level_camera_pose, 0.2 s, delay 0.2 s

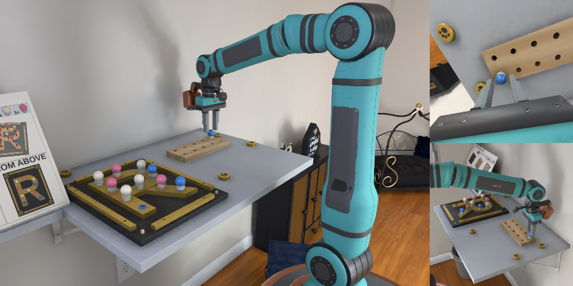R -13 377 1230, 0 100 0, -73 0 -68, 34. Camera 437, 0 33 94, 100 -1 0
R497594557500600500427500432034

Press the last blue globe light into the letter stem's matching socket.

R497598557500600500427500432034
